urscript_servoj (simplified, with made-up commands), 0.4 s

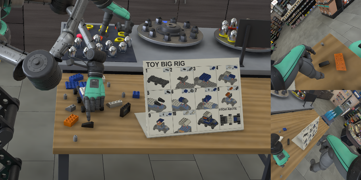R joints 79 39 -42 108 63 -101 35, 500 -131 416, 0 0 -100, 96 29 0, 36, tips 15 12 112, 15 82 114, 6 43 74, -10 40 66, -21 39 59. L joints 88 23 -112 89 112 -35 -44, 423 -55 69, -1 1 -100, 7 100 1, 54, tips 15 1 125, 15 -92 125, 6 -44 74, -10 -40 66, -22 -39 60. Torso joints 303. Base. Camera 344 -1588 969, 14 88 -46, 99 -12 8
right: servoj([1.3721, 0.6818, -0.7345, 1.8875, 1.1004, -1.7626, 0.6120])
right: rq_move(159)
right: set_thumb([0.015, 0.012, 0.112])
right: set_index([0.015, 0.082, 0.114])
right: set_middle([0.006, 0.043, 0.074])
right: set_ring([-0.010, 0.040, 0.066])
right: set_little([-0.021, 0.039, 0.059])
left: servoj([1.5311, 0.4031, -1.9545, 1.5448, 1.9557, -0.6156, -0.7760])
left: rq_move(113)
left: set_thumb([0.015, 0.001, 0.125])
left: set_index([0.015, -0.092, 0.125])
left: set_middle([0.006, -0.044, 0.074])
left: set_ring([-0.010, -0.040, 0.066])
left: set_little([-0.022, -0.039, 0.060])
set_torso([0.303])
set_base([0.000, 0.000, 0.0000])

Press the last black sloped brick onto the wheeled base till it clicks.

right: rq_move(157)
right: set_thumb([0.015, 0.011, 0.112])
right: set_index([0.015, 0.082, 0.113])
right: set_ring([-0.010, 0.041, 0.066])
left: servoj([1.6190, 0.4000, -2.0724, 1.6232, 1.8038, -0.4486, -0.4128])
left: rq_move(177)
left: set_thumb([0.016, -0.016, 0.107])
left: set_index([0.016, -0.074, 0.107])
set_base([0.000, 0.000, -0.0001])
